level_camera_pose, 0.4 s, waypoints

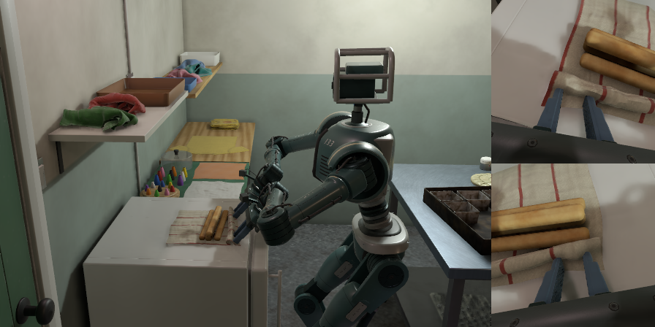R -35 756 1665, -65 76 -3, -3 1 100, 27. L -30 756 1468, -64 76 -3, -5 0 100, 29. Base. Camera 773, 0 32 95, 100 0 0
R491689666435576497497501600027 L493689617436576497495500600029 B500500500

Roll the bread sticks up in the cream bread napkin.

R492689665435576497497502600022 L493689618436577497495500600021
